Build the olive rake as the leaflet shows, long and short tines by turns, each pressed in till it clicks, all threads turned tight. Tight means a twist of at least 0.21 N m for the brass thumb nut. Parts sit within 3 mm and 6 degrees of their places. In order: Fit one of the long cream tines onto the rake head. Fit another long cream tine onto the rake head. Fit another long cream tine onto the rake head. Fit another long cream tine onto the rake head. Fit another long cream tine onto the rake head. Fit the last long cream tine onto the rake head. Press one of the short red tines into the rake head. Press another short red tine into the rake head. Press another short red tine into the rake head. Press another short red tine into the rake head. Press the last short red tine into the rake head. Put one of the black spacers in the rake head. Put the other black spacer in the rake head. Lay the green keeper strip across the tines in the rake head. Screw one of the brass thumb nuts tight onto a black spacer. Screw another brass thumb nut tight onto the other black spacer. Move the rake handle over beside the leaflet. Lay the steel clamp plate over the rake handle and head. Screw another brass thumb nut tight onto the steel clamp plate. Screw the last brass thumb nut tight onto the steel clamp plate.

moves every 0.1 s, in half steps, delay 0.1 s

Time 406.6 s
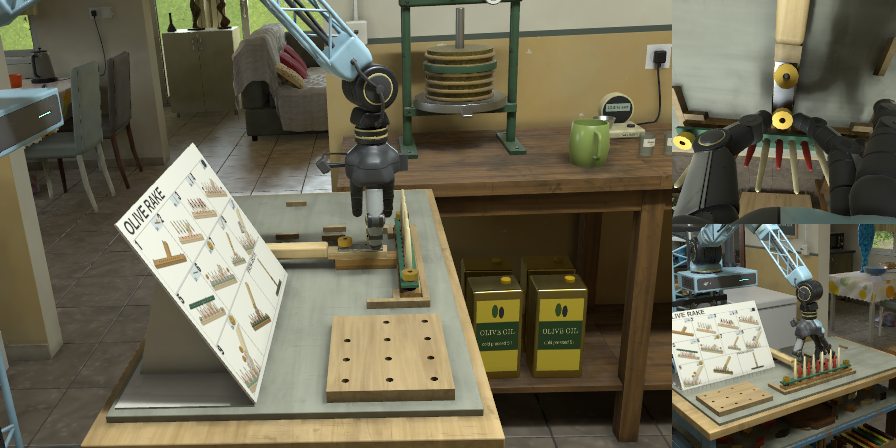C520 R510625569500600500483500599025t500473675i530616664m500521678r470613667e431474544

R500500500500406500500t500503499i500506495m500494498r500509493
R500500500500420500500t500506499i500498501m500489497r500501499
R499500498500482500500t500507498i500492506m500488496r500493505
R502500499500548500500i500493506e500492516
R502500499500580500500i500497502r500492506
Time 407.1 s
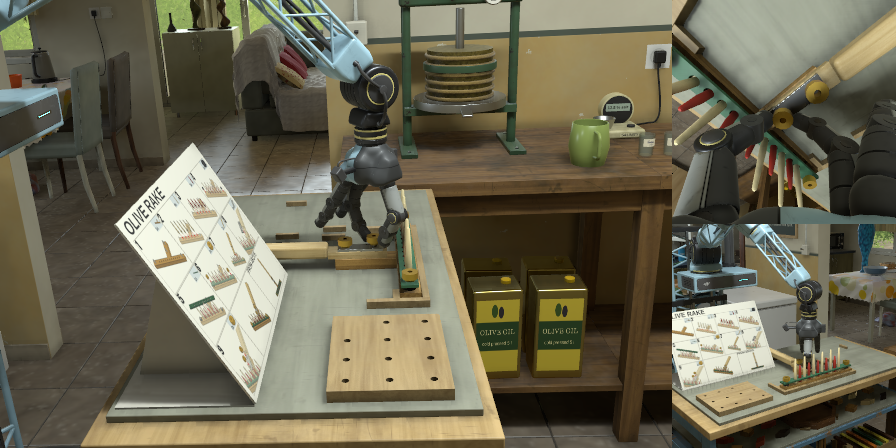C520 R510624569500600500437500578022t500475675i530612668m500520677r470616664e431476539

R500500500500586500500t500504499m500492498r500495503
R500500500500586500500t500501499i500501500m500497499r500501500
R500498500500580500500t500499500m500501500r500504497
R500500500500548500500
R500500500500516500500t500499500m500501500r500502498
